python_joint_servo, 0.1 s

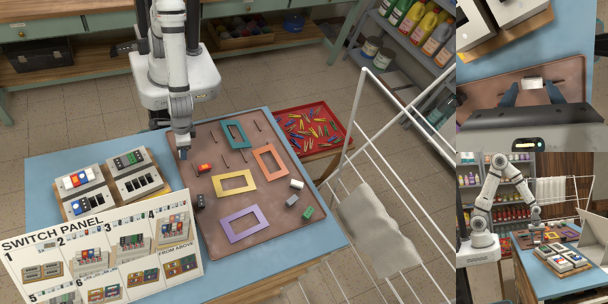R joints 6 21 133 0 26 91, 436 -40 897, 0 0 -100, -99 13 0, 58. Torso joints 505. Base. Camera 1052 -190 1779, -51 28 -81, 35 93 10
arm.servo_j([0.107, 0.364, 2.314, 0.006, 0.459, 1.593])
arm.gripper.move(0.058)
torso.move(0.505)
base.move(0.000, 0.000, 0.000)

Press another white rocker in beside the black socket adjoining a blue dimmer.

arm.servo_j([0.107, 0.377, 2.316, 0.006, 0.443, 1.592])
